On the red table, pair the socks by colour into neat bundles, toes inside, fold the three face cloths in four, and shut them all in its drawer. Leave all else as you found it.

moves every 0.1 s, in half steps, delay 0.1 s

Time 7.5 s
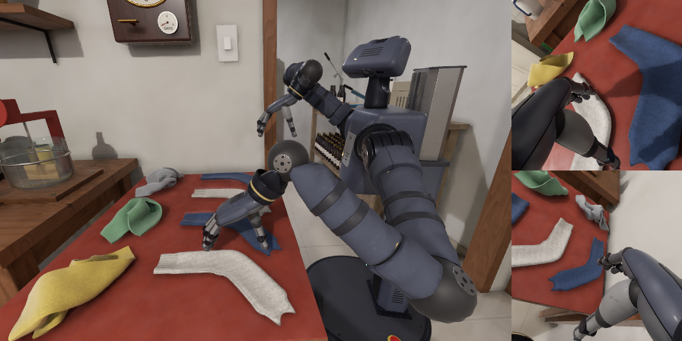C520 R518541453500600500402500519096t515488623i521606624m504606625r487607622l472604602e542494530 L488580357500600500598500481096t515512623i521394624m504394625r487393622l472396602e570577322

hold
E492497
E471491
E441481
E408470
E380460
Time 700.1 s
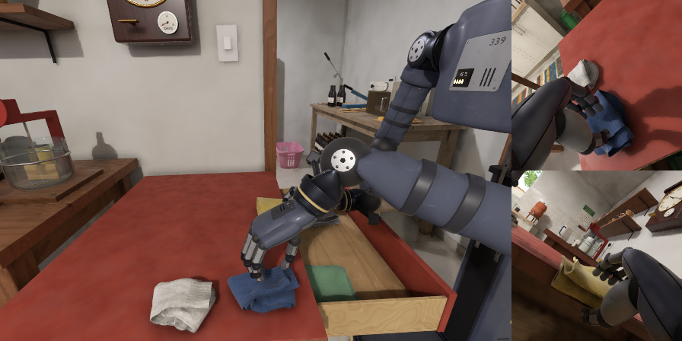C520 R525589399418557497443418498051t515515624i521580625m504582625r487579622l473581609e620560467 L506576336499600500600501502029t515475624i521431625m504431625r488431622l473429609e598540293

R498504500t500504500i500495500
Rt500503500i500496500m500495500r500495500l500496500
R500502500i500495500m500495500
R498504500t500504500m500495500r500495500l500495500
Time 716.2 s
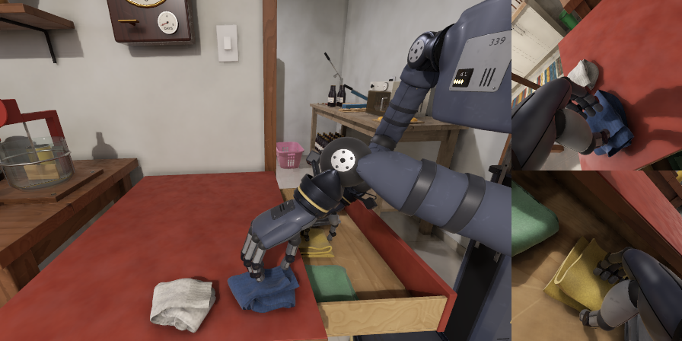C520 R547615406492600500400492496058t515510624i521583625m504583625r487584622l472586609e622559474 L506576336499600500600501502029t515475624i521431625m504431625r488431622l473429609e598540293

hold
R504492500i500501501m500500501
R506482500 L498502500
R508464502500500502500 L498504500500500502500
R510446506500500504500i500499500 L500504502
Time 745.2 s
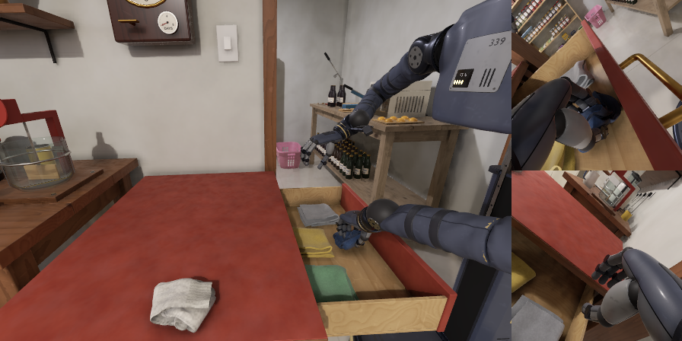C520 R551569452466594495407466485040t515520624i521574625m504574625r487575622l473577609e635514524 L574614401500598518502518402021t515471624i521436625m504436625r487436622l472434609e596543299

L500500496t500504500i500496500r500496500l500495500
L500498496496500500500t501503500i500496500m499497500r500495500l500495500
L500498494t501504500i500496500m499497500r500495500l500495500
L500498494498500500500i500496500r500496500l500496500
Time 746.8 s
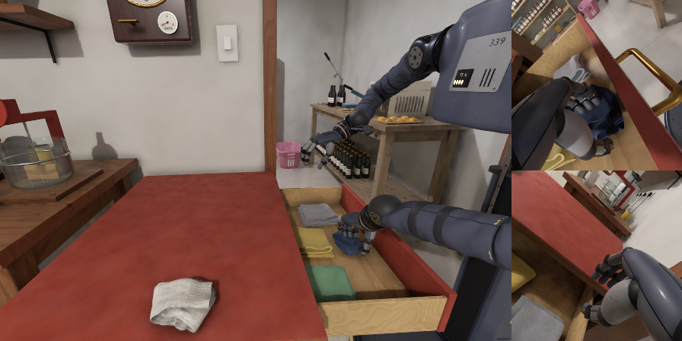C520 R551569452466594495407466485040t515520624i521574625m504574625r487575622l473577609e635514524 L574613397500599510502510401059t515490624i521417625m504416625r487416622l472414609e596542297

hold
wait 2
L502492498t500499500l500501500
L502480496502500500500i500501500m500501500r500501500
L500464492504500500500l500501500e497482478
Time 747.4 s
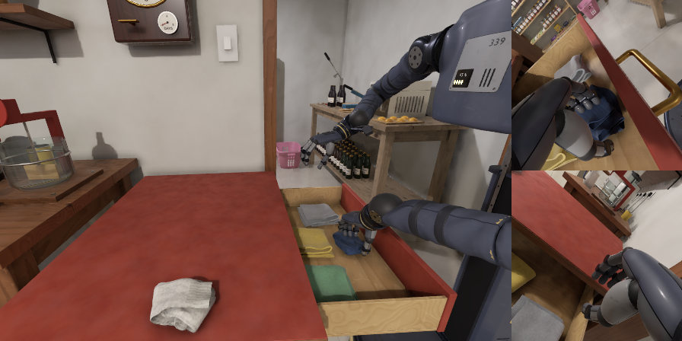C520 R551569452466594495407466485040t515520624i521574625m504574625r487575622l473577609e635514524 L575611396500599511502511401059t515490624i521416625m504416625r487415622l472414609e596542296

L500452490508500500500t500498500m500500501r500503500l500503500e499476470
L498446488516498501500t500499500m500501500r500501500l500501500e505474462
L496444490526498501500t500499500i500501500m500500501r500501500
L494446490534498501500m500501500
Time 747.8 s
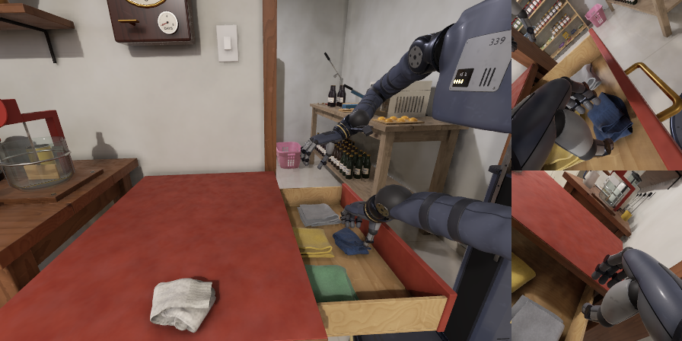C520 R551569452466594495407466485040t515520624i521574625m504574625r487575622l473577609e635514524 L574600395499598522503522403057t515489624i521417625m504417625r487417622l472415609e597536288

L494452490536498501500t500499500r500501500l500501500
L492458490536498501500i500501500m500502499l500501500
L490464492534496503500m500501500r500501500l500501500
L490468490530492503500t500495500i500503500m500501500l500501500
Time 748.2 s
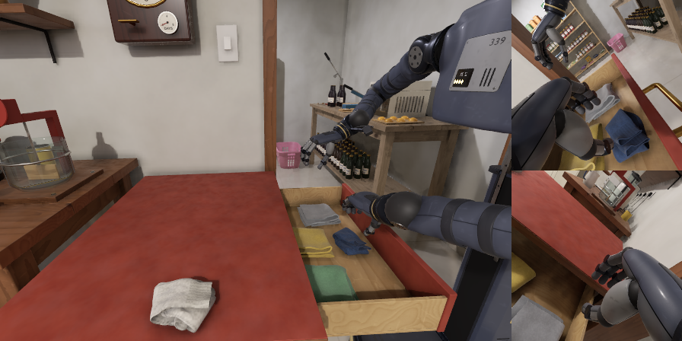C520 R551569452466594495407466485040t515520624i521574625m504574625r487575622l473577609e635514524 L573590394498589546504546411055t515488624i521418625m504418625r487418622l472416609e602534282

L488470486526490503500t500498500i500502500m500502500r500502500
L487472482524486503500t500494500i500503500l500501500
L485474477524480503500t500499500i500501500m500502500r500502500l500501500
L483476475522474503500t500496500i500502500l500501500
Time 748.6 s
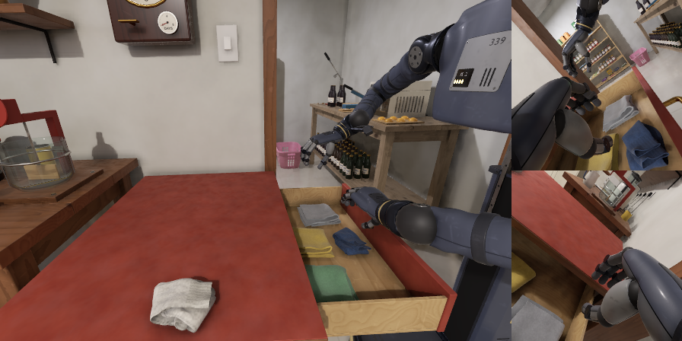C520 R551569452466594495407466485040t515520624i521574625m504574625r487575622l473577609e635514524 L570584391492580559510560421049t515484624i521421625m504420625r487420622l472417609e612537280

L483476473520470505500t500501500i499500500m500499500r500502500l500502500
L481478471518468507500t500496500i500503500m500501500
L479482471516468507500t500501500i500500501m501500500r500502500l500502500
L479484471512468504500t500496500i500502500m500502500
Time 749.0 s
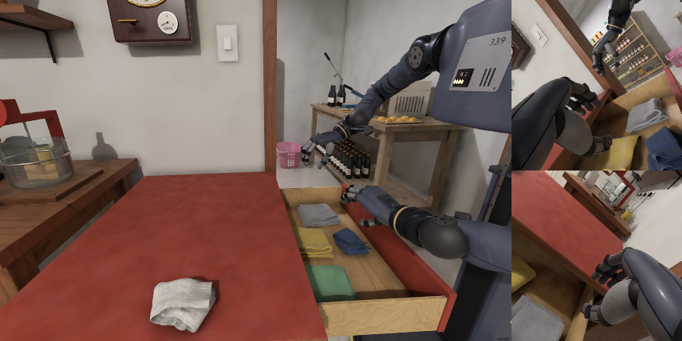C520 R551569452466594495407466485040t515520624i521574625m504574625r487575622l473577609e635514524 L564578385473569567525572435045t515482624i521423625m504421625r487422622l472419609e633543280

L477486473508468504500t500501500m500503500r500501500l500501500
L477488475504470502500t500497500i500503499m500501500l500501500
L477488475502470502500t500501500i500501500m500502500r500501500l500501500
L477490475502468502500
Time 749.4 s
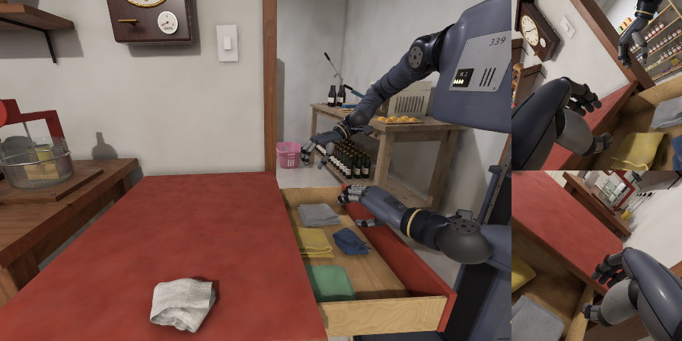C520 R551569452466594495407466485040t515520624i521574625m504574625r487575622l473577609e635514524 L559575379457566561538575445042t515481624i521425625m504422625r487423622l472421609e644545283

L477490475502466502500t500501500i500499500m499500500r500502500l500502500
L477492475502466502500t500496500i500502500m500501500
L475492475502466502500t500499500i500501500m500502500
L473492475500466502500t500496500i500503500m500501500
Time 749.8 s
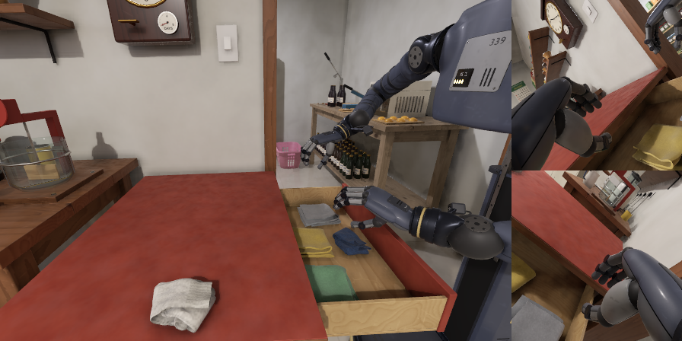C520 R551569452466594495407466485040t515520624i521574625m504574625r487575622l473577609e635514524 L553574373443565550549576457040t515480624i521425625m504424625r487424622l472422609e654549291

L469492473500466502500t500501500i500501500m500502500r500501500l500501500
L467494473500466502500t500496500i500502500m500501500
L467494473500468500500t500501500i500499500m500499500r500502500l500501500
L463492473500472500500i501500500m500501500r500501500
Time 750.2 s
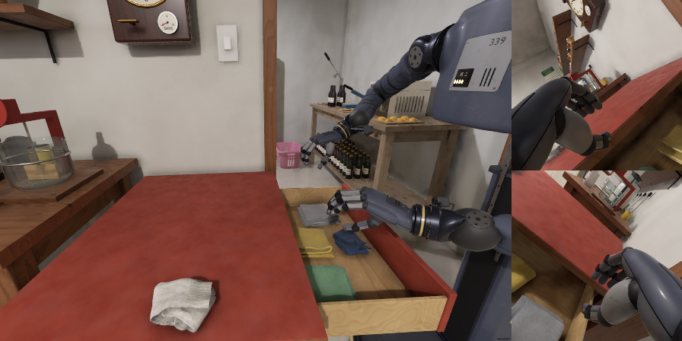C520 R551569452466594495407466485040t515520624i521574625m504574625r487575622l473577609e635514524 L546572367432564535557576470037t515478624i521427625m504425625r487425622l472423609e660553302

L459492469500474500500t500501500i501500500m500499500r500502500l500502500
L453492468498474496500t500495500i500503500m500501500r500501500
L447490466496474490500t500499500i499502500m500503500r500501500
L437488464497476484500t500495500i499502500m500502500e417498453
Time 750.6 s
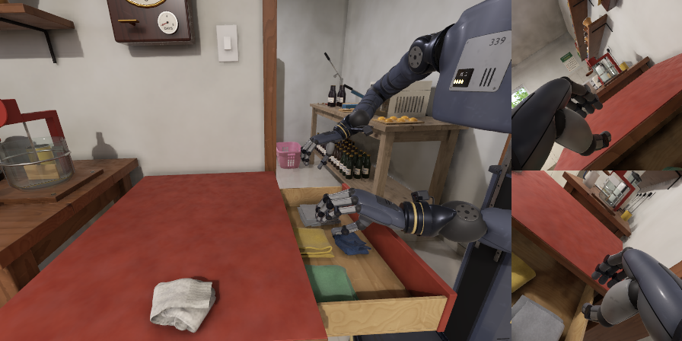C520 R551569452466594495407466485040t515520624i521574625m504574625r487575622l473577609e635514524 L536570359429567521565574481034t515477624i521428625m504426625r487427622l472425609e655556305

L431486462495478478500t500501500m500503500r500501500l500501500
L425488462495478472500
L425490462495480468500t500501500m500499500r500502500l500502500
L423490462495484468500m500501500
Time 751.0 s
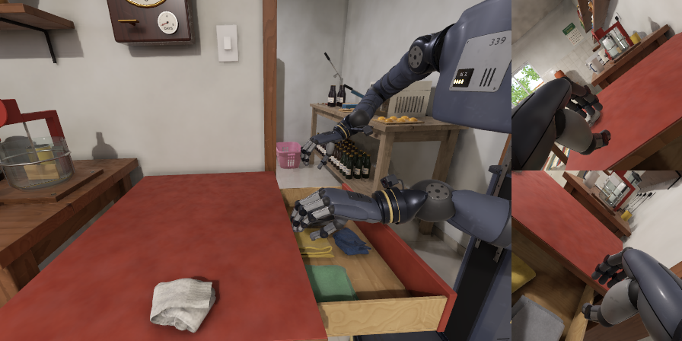C520 R551569452466594495407466485040t515520624i521574625m504574625r487575622l473577609e635514524 L520569351441580508580560491033t515477624i521429625m504428625r487428622l472426609e632553295

L423492461495486470500m500499500
L421494461497488472500t500496499i500502500m500502500
L421498463499492474500t500499500m500502500r500501500l500501500
L417498461501494474500t500496500i500502500m500501500
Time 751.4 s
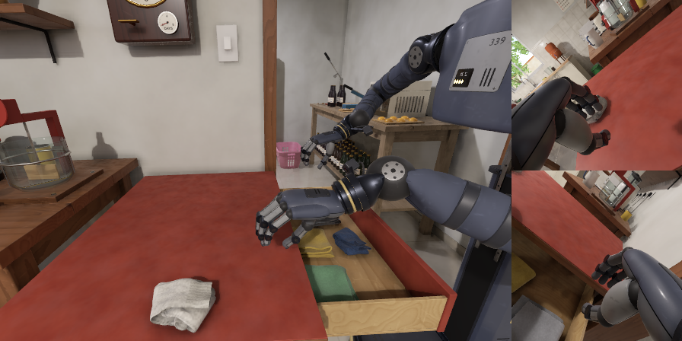C520 R551569452466594495407466485040t515520624i521574625m504574625r487575622l473577609e635514524 L504568343459591501591541496030t515475624i521431625m504429625r487429622l472427609e611548294

L415500461501494476500t500500501m500502500r500501500
L413502463501494476500t500497500i500502500m500501500
L415506465501494476500t500501500i501500500m500502500r500501500l501501500
L419508465499496478500
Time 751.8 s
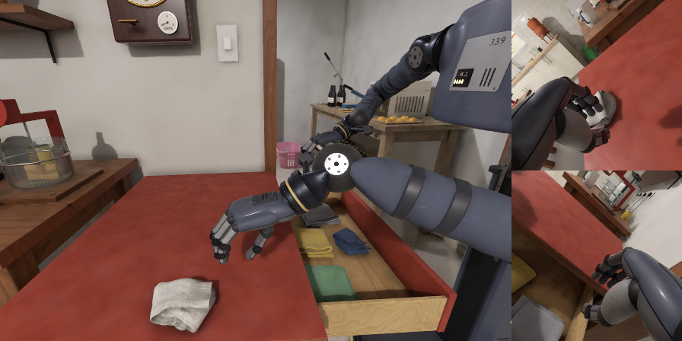C520 R551569452466594495407466485040t515520624i521574625m504574625r487575622l473577609e635514524 L486569335476597500597524501027t515473624i521432625m504431625r487430622l472428609e592540298

L423512467499498480500i500499500
L433514472501498484500
L445520476500498486500
L459538483500500488500
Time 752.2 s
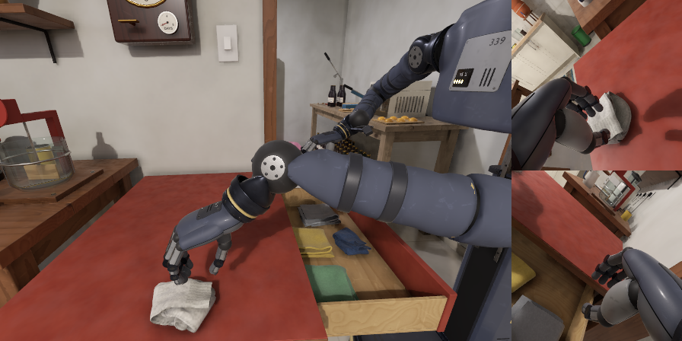C520 R551569452466594495407466485040t515520624i521574625m504574625r487575622l473577609e635514524 L472573329490600500599510502028t515475624i521431625m504432625r488431622l473429609e578531305

L468550489500500492500
L480546493
L490530496498500498500
L496516498
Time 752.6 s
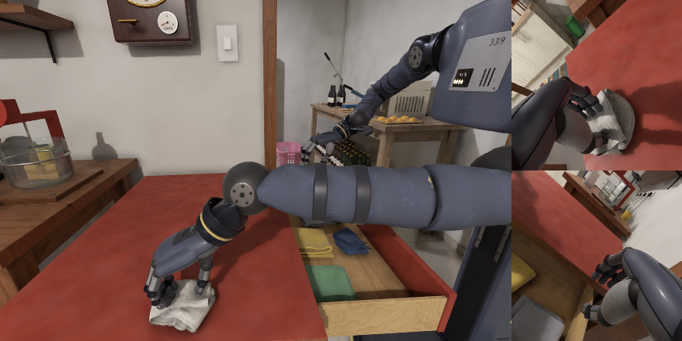C520 R551569452466594495407466485040t515520624i521574625m504574625r487575622l473577609e635514524 L468581327495600500600505502028t515475624i521431625m504432625r488431622l473429609e573528312

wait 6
Lt499500500
L500502498
hold
L500502500
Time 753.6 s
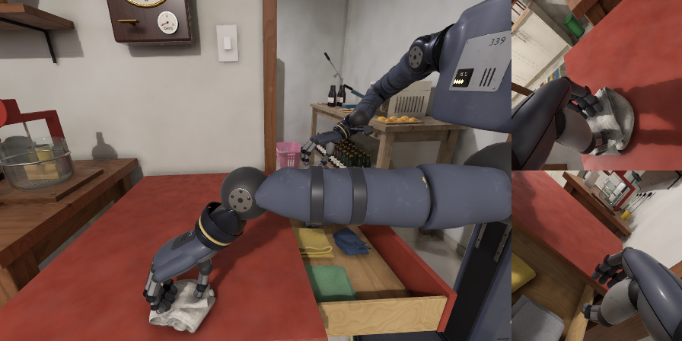C520 R551569452466594495407466485040t515520624i521574625m504574625r487575622l473577609e635514524 L467582327495600499600505502028t515475624i521431625m504432625r488431622l473429609e572528312

L500502500
hold
L500502500
hold
L500502500
L500502500
hold
L500502500
Lt500501500
hold
L500502500
hold
Lt501500501m500499501
hold
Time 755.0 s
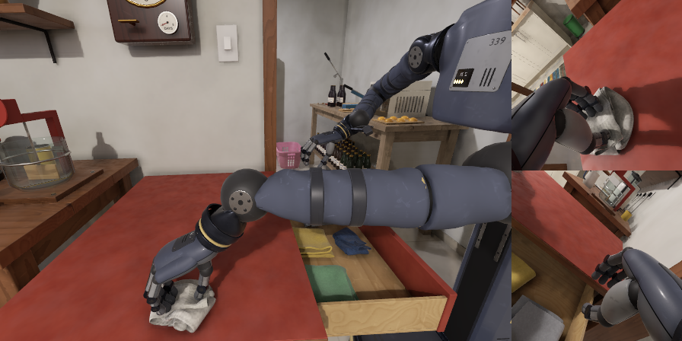C520 R551569452466594495407466485040t515520624i521574625m504574625r487575622l473577609e635514524 L467583327495600499600505502029t515475625i521431625m504431626r488431622l473429609e572528313

L502502500
L506502502
L512502506
L520502511
L528502515t500500499
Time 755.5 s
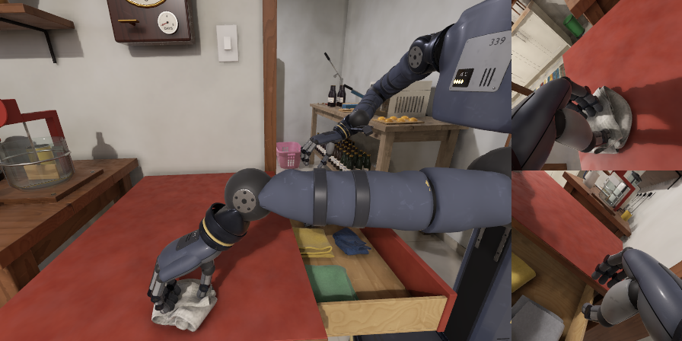C520 R551569452466594495407466485040t515520624i521574625m504574625r487575622l473577609e635514524 L470583329495600499600505502028t515474625i521431625m504431626r488431622l473429609e575530311

L533502519m500500499
L535502521502498498500t500501499
L535502521m500501499
L535502521
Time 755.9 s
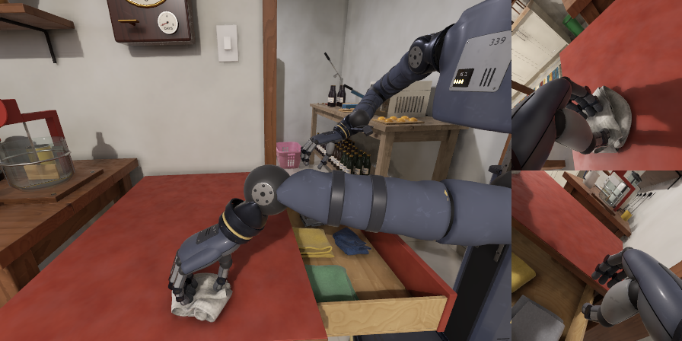C520 R551569452466594495407466485040t515520624i521574625m504574625r487575622l473577609e635514524 L477583333495600500600505503028t515474624i521431625m504431625r488431622l473429609e580535308

L537502521m500499500r500503500l500503500
L537504519t500496500i500502500m500501500r500505500l500505500
L535504519t500491499i500505499m500502500
L535502521500500498500t501489498i500506499
